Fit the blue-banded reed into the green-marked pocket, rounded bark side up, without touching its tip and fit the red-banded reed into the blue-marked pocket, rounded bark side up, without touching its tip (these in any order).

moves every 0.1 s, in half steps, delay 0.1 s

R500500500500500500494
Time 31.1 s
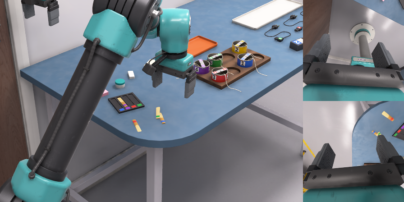C533 R515690556500600500416500555094 L411669627500600500584500446094

R496508506496494500500
R487520513492486497483
R474538522486476497500
R464554532480466497483
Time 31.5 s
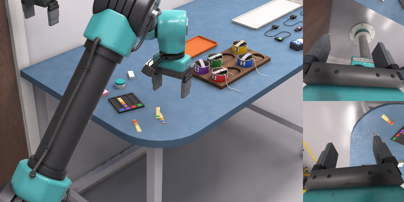C533 R513693558501600496412503548076 L411669627500600500584500446094

R457566539474458496500
R455570543472454498481
R453572545470454502500
R453572545468454504482
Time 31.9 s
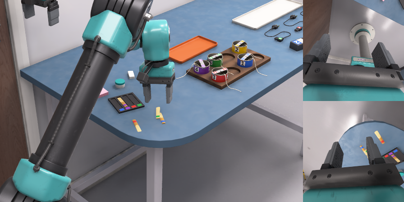C533 R503709568507597475401510512048 L412669627500600500584500446094

R453570543470456506500
R453570543469456508489
R459568539471462508500
R464564534478470506500
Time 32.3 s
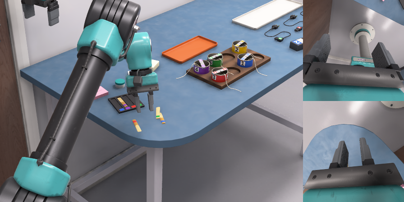C533 R494722576512590458402505482028 L412669627500600500584500446094

R472554524486482505500
R483544517
R493528510
R498510502
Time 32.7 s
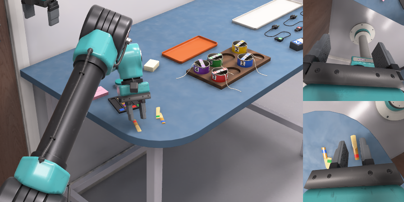C533 R489733581515586452404500471028 L412669627500600500584500446094

R500502500
hold
hold
R500502498500498500500
R502508498500496500500
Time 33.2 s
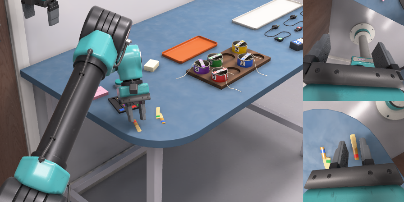C533 R489734581515587452404500471028 L411669627500600500584500446094

R502510498
R502512498500498500500
R500512500
R500512500
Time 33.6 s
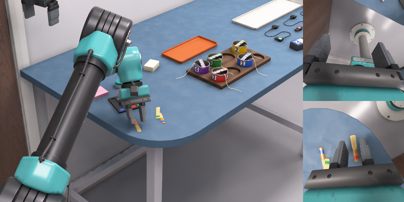C533 R489736581516587453405500469028 L412669627500600500584500446094

R500508500
R500506500
R500504500
R502504500
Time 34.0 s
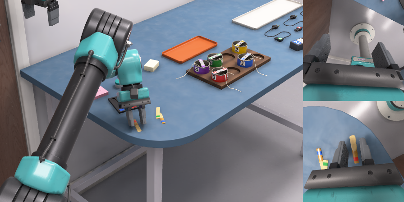C533 R489738581516587453405500469028 L411669627500600500584500446094

R500500500
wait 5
R502500500500500500480
hold
hold
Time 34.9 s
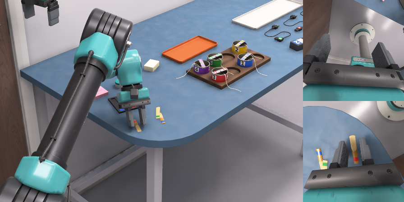C533 R489738581516587453405500469021 L411669627500600500584500446094

hold
hold
hold
R500500500500500500497
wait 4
R500482500
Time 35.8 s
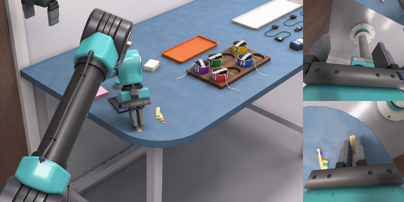C533 R489738581516587453405500469011 L411669627500600500584500446094

R498462502502502500500
R495454508508516495500
R491460515517534487500
R486474523525552484500
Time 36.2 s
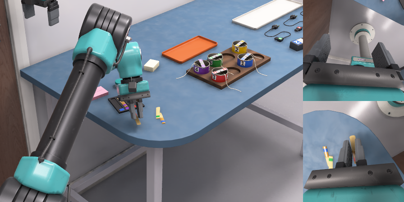C533 R489730582514588455403504477011 L411669627500600500584500446094

R484490527531562484500
R484498529531568484500
R484500529529570486500
R484502529529572490500
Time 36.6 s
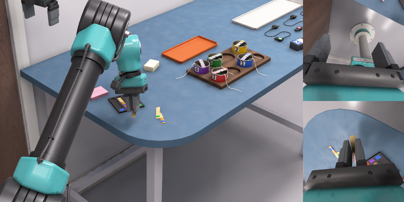C533 R485728588508595470405516525011 L411669627500600500584500446094

R484500529528572494500
R484500529526572498500
R484500529526572500500
R484500529524572502500
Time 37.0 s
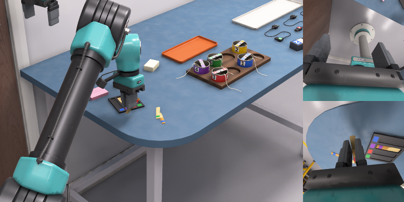C533 R481728595500599490438508578011 L412669627500600500584500446094

R484500529522574505500
R484500529521574509500
R484500529521572513500
R484498529519572517500
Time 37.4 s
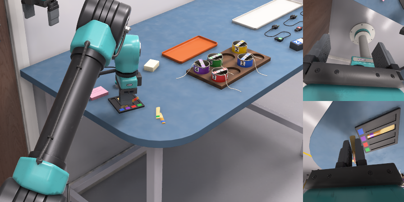C533 R478728601494600505482494598011 L411669627500600500584500446094

R484500529517574519500
R484500529515572521500
R482500529514570525500
R484498531514570529500
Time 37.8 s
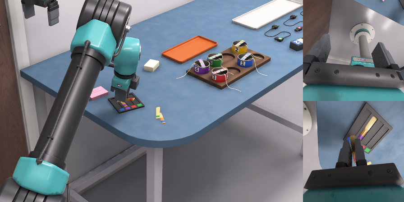C533 R474728608486596525544484588011 L411669627500600500584500446094

R484500529512568533500
R484502529510566533500
R484506529508560533500
R484514527506544526500
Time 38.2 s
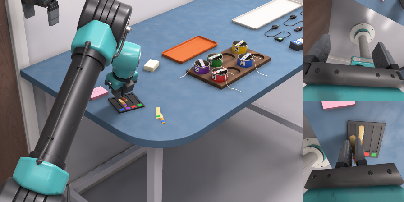C533 R470728614479589540583494555011 L411669627500600500584500446094

R489524521505526516500
R491524511501512508500
R498518504
R500508502
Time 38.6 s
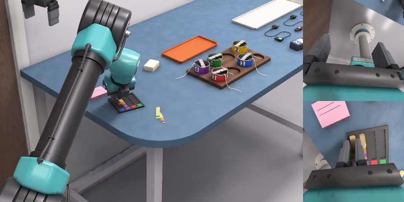C533 R469733617478587545590500544011 L411669627500600500584500446094

hold
hold
hold
R500502498502498500500
R500506496
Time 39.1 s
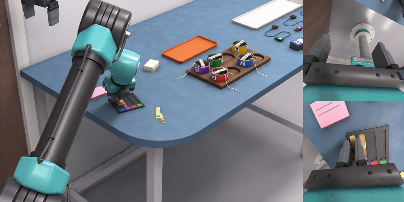C533 R469733617478587545590500545011 L411669627500600500584500446094

R500508498
R498508500
R500508500
R500508500
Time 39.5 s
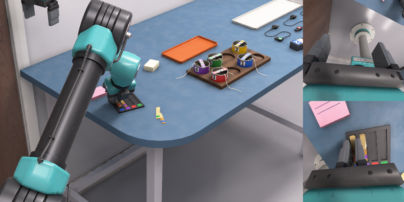C533 R469735617477586545589500545011 L411669627500600500584500446094

hold
hold
hold
R500500500500500500507
hold
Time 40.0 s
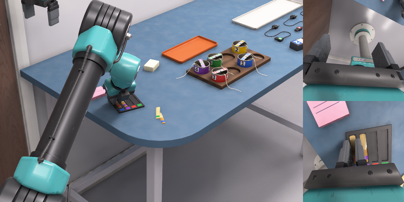C533 R469736617477586545589500545011 L411669627500600500584500446094

hold
hold
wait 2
R500480498
R508462495500502500503
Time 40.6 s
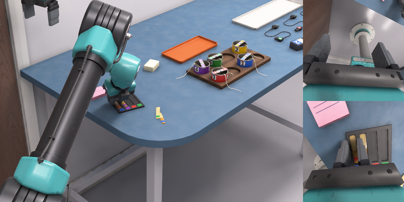C533 R469736617477586545589500545018 L411669627500600500584500446094

R535462480500506500500
R567476464498512500500
R588488452498518500500
R596496448500520500505
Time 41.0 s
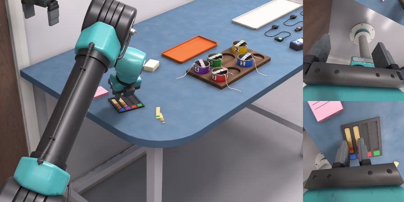C533 R478729612480587546592500539021 L411669627500600500584500446094

R598500447500520500500
R596502448500518498500
R585510454500516498500
R571520461500512500500
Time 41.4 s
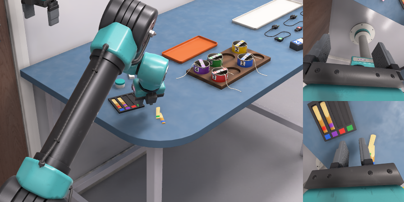C533 R499729600487587548597500526026 L411669627500600500584500446094

R548528473500508500500
R523530488500504500503
R508522497
hold
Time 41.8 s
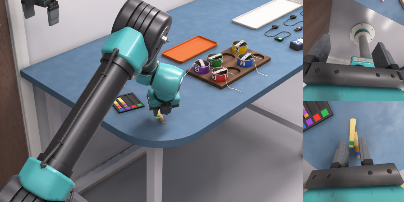C533 R508735595490587549598500521029 L411669627500600500584500446094

hold
hold
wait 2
R500502500
R502506498500498500500
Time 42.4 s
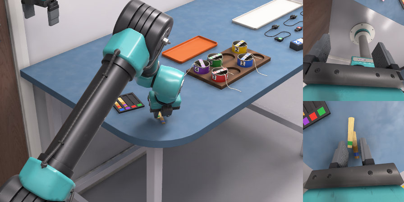C533 R508735595490586549598500521029 L411669627500600500584500446094

R502510498
R502510500
R500510500
R500508498
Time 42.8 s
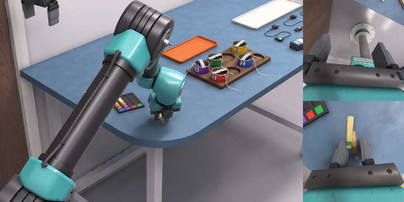C533 R508737595489586549598500522029 L411669627500600500584500446094

R500506498
R500504500
R500504500
R500500500
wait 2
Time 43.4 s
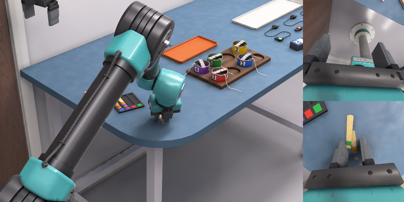C533 R508738595489587549598500522029 L411669627500600500584500446094

hold
hold
hold
R500500500500500500480
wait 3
